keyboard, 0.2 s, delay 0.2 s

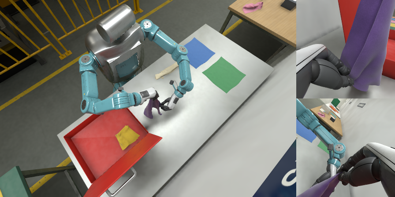R -1 710 303, 28 95 13, 86 -31 40, 0, tips 16 48 123, 23 54 127, 4 44 124. L 52 908 323, -70 71 6, 9 0 100, 0, tips 14 -41 125, 21 -50 126, 5 -47 125. Base. Camera 1039, -4 92 39, 100 4 0

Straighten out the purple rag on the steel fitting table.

-
